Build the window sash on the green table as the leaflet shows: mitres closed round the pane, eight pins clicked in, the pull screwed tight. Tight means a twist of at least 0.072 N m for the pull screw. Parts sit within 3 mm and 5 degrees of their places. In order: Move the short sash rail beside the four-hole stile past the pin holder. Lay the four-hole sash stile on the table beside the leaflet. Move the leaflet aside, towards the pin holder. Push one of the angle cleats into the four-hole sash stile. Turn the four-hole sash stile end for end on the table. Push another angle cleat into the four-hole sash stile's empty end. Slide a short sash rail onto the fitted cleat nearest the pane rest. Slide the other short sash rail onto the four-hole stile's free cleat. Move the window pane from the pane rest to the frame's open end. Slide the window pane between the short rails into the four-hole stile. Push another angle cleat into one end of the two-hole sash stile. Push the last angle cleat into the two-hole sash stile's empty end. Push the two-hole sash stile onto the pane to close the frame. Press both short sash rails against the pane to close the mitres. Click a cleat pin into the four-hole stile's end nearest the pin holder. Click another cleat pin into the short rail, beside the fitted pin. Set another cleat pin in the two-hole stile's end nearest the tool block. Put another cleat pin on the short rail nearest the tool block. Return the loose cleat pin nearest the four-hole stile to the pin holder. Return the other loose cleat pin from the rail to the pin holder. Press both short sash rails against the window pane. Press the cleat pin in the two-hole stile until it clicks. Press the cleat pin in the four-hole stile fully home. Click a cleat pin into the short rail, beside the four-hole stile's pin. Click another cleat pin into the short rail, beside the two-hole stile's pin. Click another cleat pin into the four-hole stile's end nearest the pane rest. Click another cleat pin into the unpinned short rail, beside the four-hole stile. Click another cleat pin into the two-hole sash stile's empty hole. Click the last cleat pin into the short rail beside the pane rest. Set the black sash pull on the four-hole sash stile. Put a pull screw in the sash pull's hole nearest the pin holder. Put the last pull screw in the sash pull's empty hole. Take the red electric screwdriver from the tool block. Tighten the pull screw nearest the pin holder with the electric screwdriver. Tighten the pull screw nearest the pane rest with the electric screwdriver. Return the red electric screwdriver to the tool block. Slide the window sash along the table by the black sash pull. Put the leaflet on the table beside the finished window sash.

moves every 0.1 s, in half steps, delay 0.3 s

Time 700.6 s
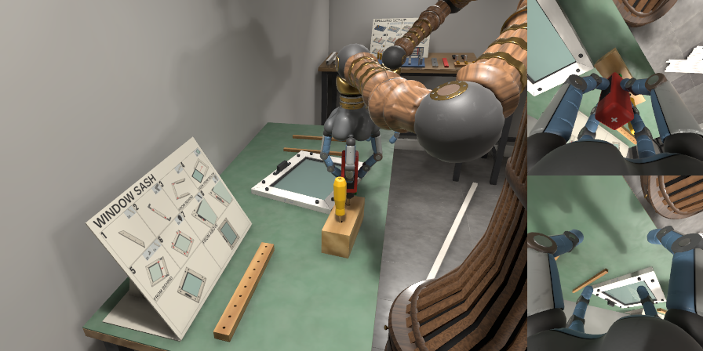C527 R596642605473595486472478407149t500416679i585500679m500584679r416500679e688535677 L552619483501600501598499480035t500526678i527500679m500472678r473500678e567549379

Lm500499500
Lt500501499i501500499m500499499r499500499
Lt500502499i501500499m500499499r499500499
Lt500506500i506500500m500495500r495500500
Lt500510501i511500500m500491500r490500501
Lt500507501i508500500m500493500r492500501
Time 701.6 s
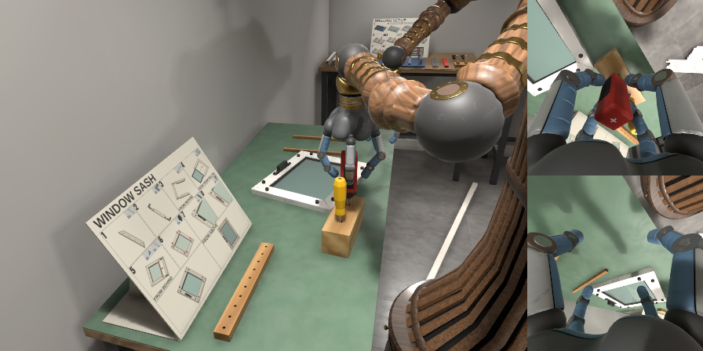C527 R596642605473595486472478407149t500416679i585500679m500584679r416500679e688535677 L552619483501600501598499480057t500538679i539500679m500462679r462500679e567549379

L502476498
L502454498
L502428500e482464501
L498412504e474452506
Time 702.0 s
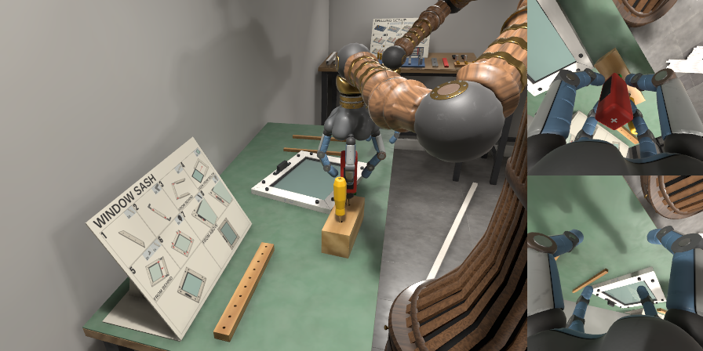C527 R596642605473595486472478407149t500416679i585500679m500584679r416500679e688535677 L552618482501600501598499480058t500539679i539500679m500461679r461500679e567548379

L488414529500498500500e456456533
L474426558500494500500e438464562
L459446585500490500500e427476589
L450464601500488500500e426478605
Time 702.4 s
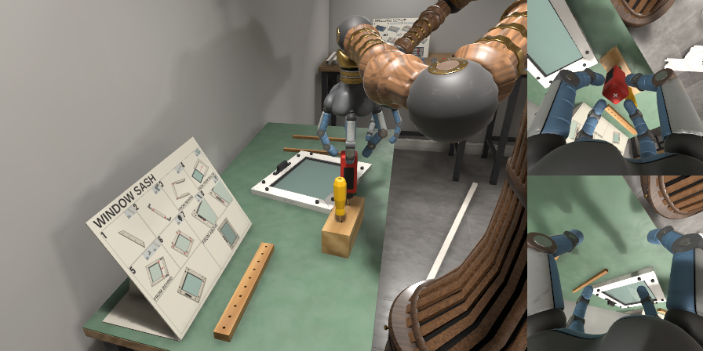C527 R596642605473595486472478407149t500416679i585500679m500584679r416500679e688535677 L552602484501600501598500480058t500539679i539500679m500461679r461500679e563541379

L449474609500488500500e431480613
L451478609500490500500e441484612
L451484609500490502500e451488611
L451492607502488502500e461490611
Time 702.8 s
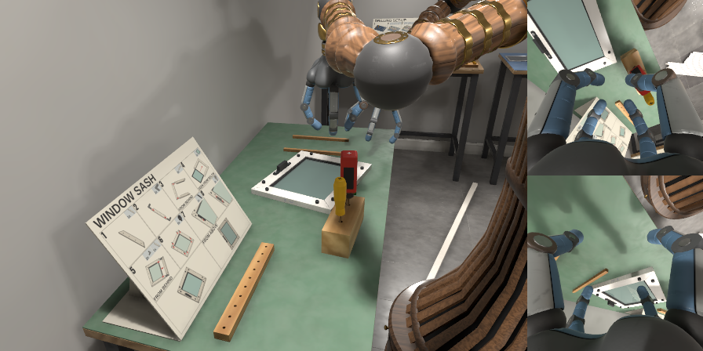C527 R595642605473595486472478407149t500416679i585500679m500584679r416500679e688535677 L542591503501600501599499488058t500539679i539500679m500461679r461500679e549534396

L451510605502488502500e470498604
L450526603502488502500e479506606
L454548597502488504500e486516601
L457570587502486504500e496530588
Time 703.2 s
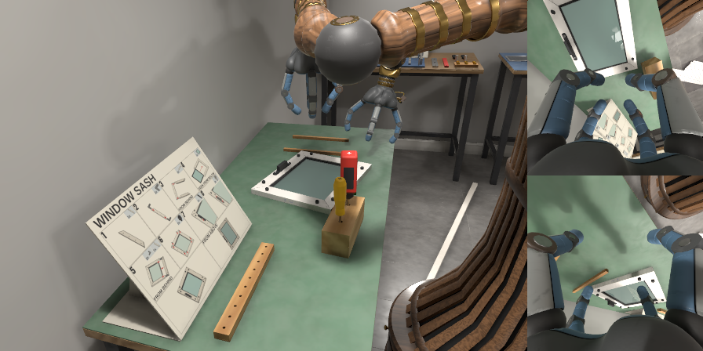C527 R596642605473595486472478407149t500416679i585500679m500584679r416500679e688535677 L531589528502600500600498496058t500539679i539500679m500461679r461500679e537531421

L464588572502488504500e503542576
L470600560502488504500e508546568
L473606554502488504500e512548563
L475606552502488504500e516548565
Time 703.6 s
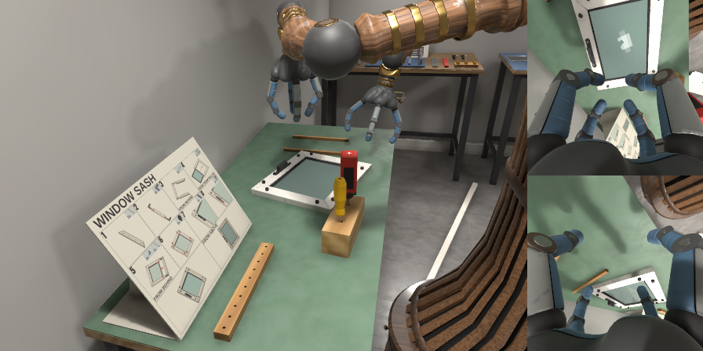C527 R596642605473595486472478407149t500416679i585500679m500584679r416500679e688535677 L520601549502600500600498506058t500539679i539500679m500461679r461500679e534534443

L477602550502490504500e518546565
L479594543502490504500e520542561
L484572531502492504500e517532549
L489550521502496504500
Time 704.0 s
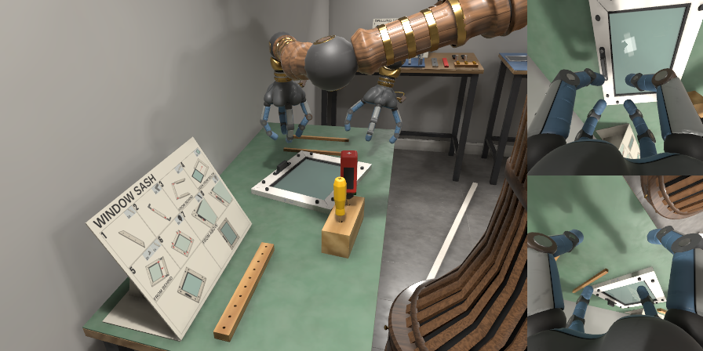C527 R596642605473595486472478407149t500416679i585500679m500584679r416500679e688535677 L514624562502600500599498515058t500539679i539500679m500461679r461500679e536544459

L495526508502498504500
hold
hold
hold
